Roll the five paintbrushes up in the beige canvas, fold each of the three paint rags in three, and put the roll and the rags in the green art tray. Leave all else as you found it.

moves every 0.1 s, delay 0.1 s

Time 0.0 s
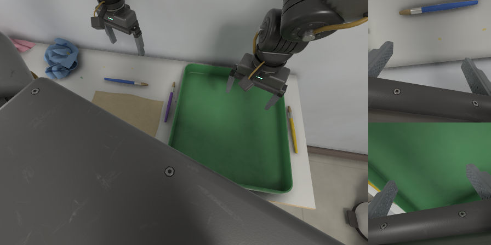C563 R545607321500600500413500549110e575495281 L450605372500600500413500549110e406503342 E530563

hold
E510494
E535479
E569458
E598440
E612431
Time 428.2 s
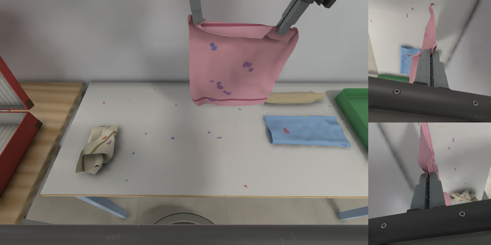C555 R555553350478597505500505400003e605488294 L507547350521598505501495600002e444484302 E500555

hold
hold
hold
hold
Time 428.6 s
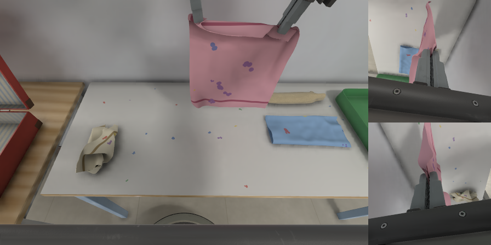C555 R555553350478597505500505400003e606488293 L507547350522597505500495600002e444484302 E500555

hold
hold
hold
hold
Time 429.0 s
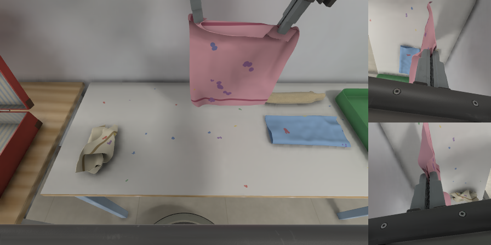C555 R555553350478597505500505400003e606488293 L507547350522597505500495600002e444484302 E500555

hold
hold
hold
hold
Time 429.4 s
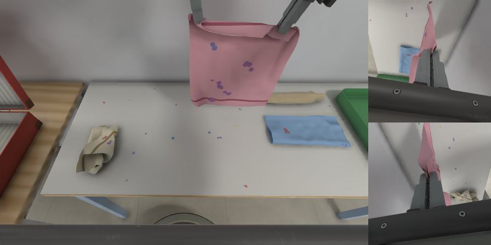C555 R555553350478597505500505400003e606488293 L507547350522597505500495600002e444484302 E500555

hold
hold
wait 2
R500504508501500499500 L495503508501499501500
R498507516502500499500 L494506516502499501500
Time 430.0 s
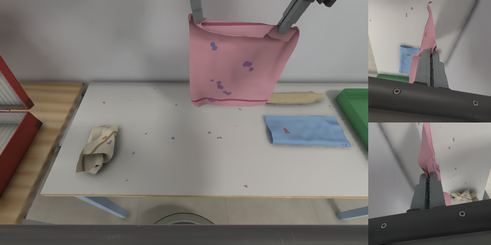C555 R555553350478597505500505400003e606488293 L507547350522597505500495600002e444484302 E500555

R496509521503500499500 L493508522503500501500
R495509522503500499500 L493509523503500501500
R495508522504500499500 L493508522504500501500
R495508521504500499500 L493507521504499501500
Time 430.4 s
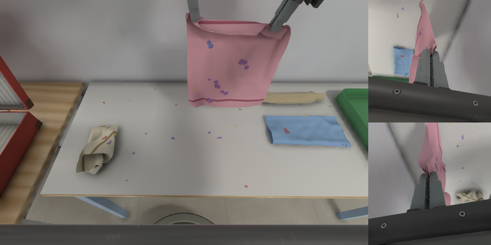C555 R553556359478597509500509400003e601490298 L505550359522597509501491600002e446487304 E500555

R495507521504500499500 L493507521504499501500
R495509520503500499500 L494509520503499501500
R497513516 L495513516
R499518510 L497517510
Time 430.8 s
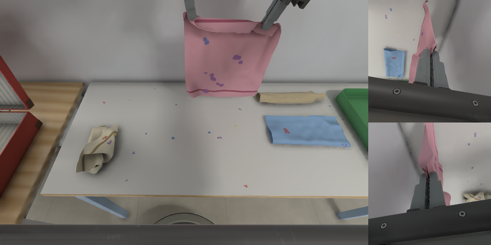C555 R551559366479597512500513401003e598492301 L503552366521597513500487599002e448490306 E500555

R501520506 L498519507501500501500
R501520503 L498520504
R500518495 L498518496
R500516487e512504497 L497516487499499500500
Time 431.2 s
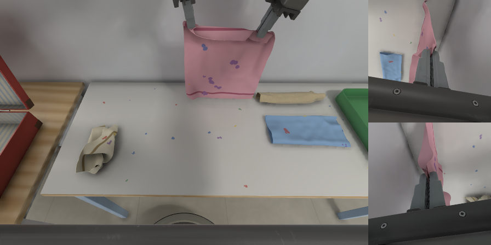C555 R551567367479597513500513401003e599497304 L503561367521597513500486599002e446494309 E500555

R500514481 L497513481
R500514479499500500500 L497513479499500500500
R500515478498500500500 L498514478498500500500e485500502
R501516477497500499500 L498515477
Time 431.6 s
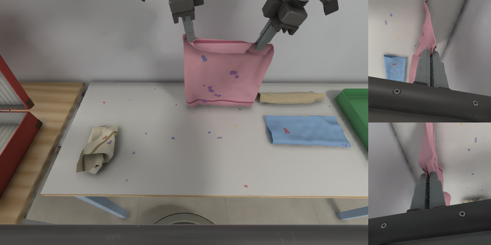C555 R551572360478597512500512401003e605498303 L503566360521597512500488599002e440495311 E500555

R501516476497500499500 L498516476497500501500
R500516475497500499500 L497515475497500501500
R500516475 L497515475
R500516476 L498516476
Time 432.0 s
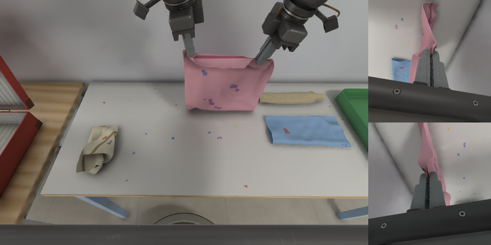C555 R551578351479597509500509400003e610501301 L503572351521597509500491600002e435496312 E500555

R500517477499500499500 L498517477499500501500
R500517477 L498517477
R500517477498500499500e508504497 L497516477499499501500
R500516477 L497517477499499501500
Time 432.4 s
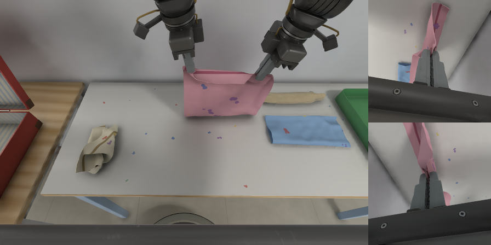C555 R551585342480598508500508400003e614504300 L503578342520598508500492600002e432499313 E500555

R501516476 L498516476
R501517477 L498516477499500501500
R501517479499500499500 L498516479
R500516481 L498517481499500502500e501504502
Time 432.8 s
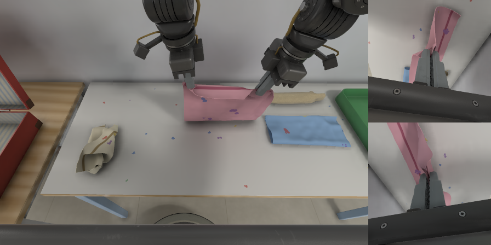C555 R551590335480598507500507400003e617505299 L503583335520598507500493600002e431501314 E500555

R500516483499500498500 L497517482e502503502
R500516483 L498516481
R501515483 L498516481499500501500
R501516483 L498516481
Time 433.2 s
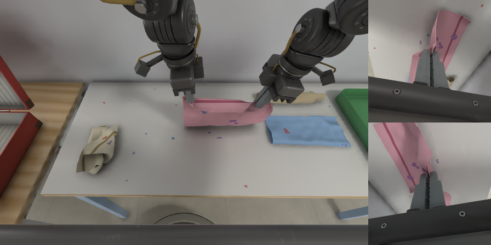C555 R551596328481598506500506400003e618508300 L503590328519598507500493600002e431503315 E500555

R501516483499500499500 L498516482
R500516483 L498516482
R500515483 L498517482499500501500
R500516483499500499500 L498517482
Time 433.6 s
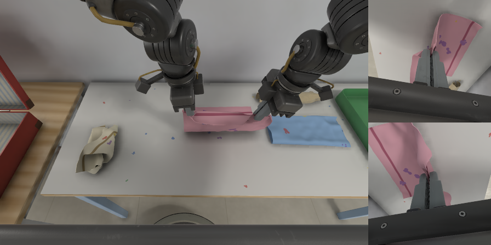C555 R551603321482598505500506400003e619512301 L503597320518598506500494600002e433507318 E500555

R500517483 L498518481498500501500
R501519483498500499500e497508506 L498519481498499501500
R501520483497500499500e497509506 L498521481497500501500
R500520484497500499500 L498521481
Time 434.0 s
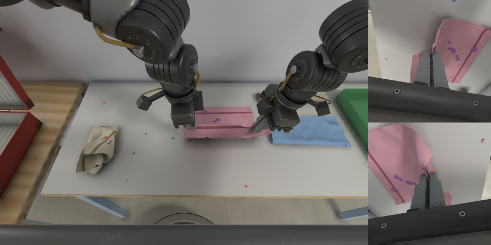C555 R551609315482598503500503400003e619515303 L503604313518598503500497600002e435511320 E500555

R500520484497500500500 L498522480497500500500
R500520484497500500500 L498521480e507513505
R501520485498500499500 L498522481498500501500e509513505
R500519486499500498500 L498522483499500502500e513513504
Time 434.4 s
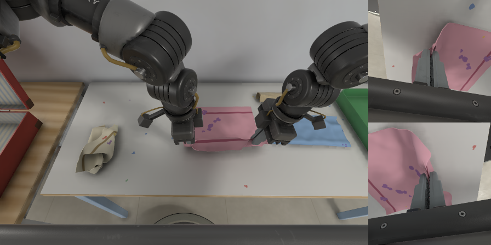C555 R551617309482598500500500400003e618521306 L503612306518598501500499600002e438517322 E500555

R500519487500500498500 L498523483499500502500e514516504
R500519488500500498500 L497523483500500502500e515515503
R501520488500500497500 L498523482500500502500
R501519488 L498522483500500503500
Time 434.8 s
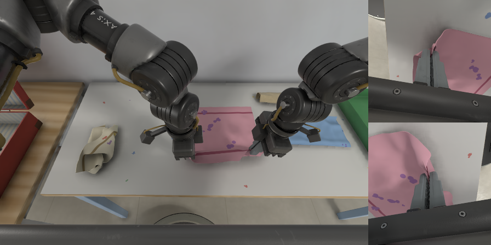C555 R551624304485599500500499400003e615526310 L503621300516599500500499600002e444523323 E500555

R501517490500500497500 L498521486
R500516492 L498519489500500503500
R500515493500499497500 L498519491500500503500
R500515493500500497500 L497519491500500503500
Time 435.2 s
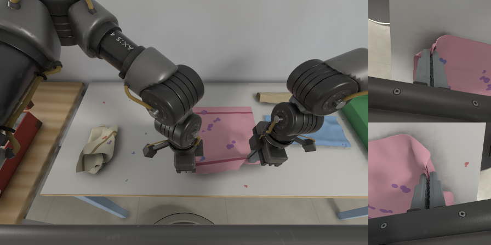C555 R551630301487599499500499400003e612531313 L503628296512599500500499600002e450529324 E500555

R501515494500500497500 L498518491499500503500
R500514494500500497500 L498517491499499503500
R500510496 L498511494
L498505496500500501500
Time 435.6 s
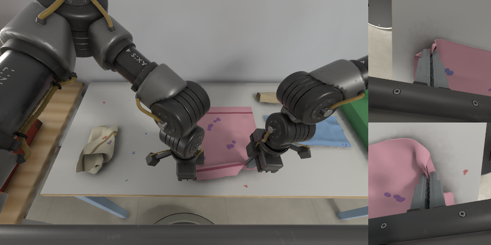C555 R551635299490600499500499400003e607535316 L503634293509600500500500600002e454534324 E500555

hold
hold
R501500500 L498500499500500501500
hold
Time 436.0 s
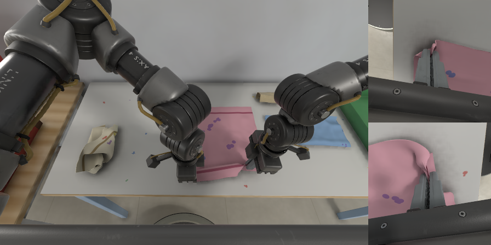C555 R551635299490600500500500400003e607535316 L503635293509600500500500600002e455534324 E500555

hold
R501502499500500499500 L498502499
R501503499500500498500 L498504498500500502500
R501505499 L498506498
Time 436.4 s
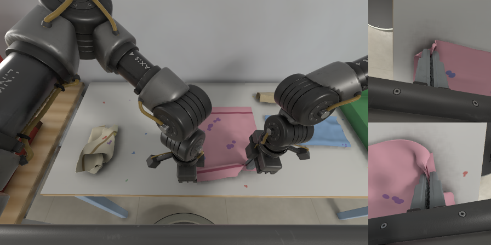C555 R551636299491600500500500400003e607536316 L503635293509600500500500600002e455535324 E500555

R501504499500500498510 L498506498500500502510
R501503498500500498507 L498504499500500501508
R501502498500499498517 L497502499499500501518
R499502499 L499500499499500501500
